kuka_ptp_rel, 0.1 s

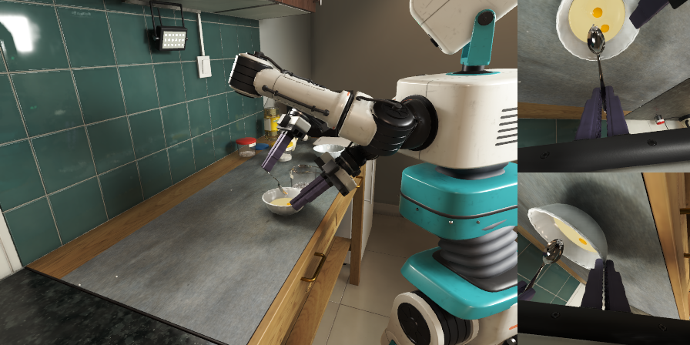R joints 95 -18 -112 98 32 -34 49, 290 332 50, 18 79 -59, -91 -10 -40, 4. L joints 123 48 -123 117 90 -112 145, 383 382 147, -6 65 -76, -99 4 12, 8. Torso joints 392. Camera -477 681 456, 90 -28 -34, -32 -94 -6

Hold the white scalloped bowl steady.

R: GRIP(0.0)
L: PTP_REL {A1 0.26, A2 -4.16, A3 -2.08, A4 -0.38, A5 1.33, A6 -0.29, A7 3.75}
L: GRIP(0.0)
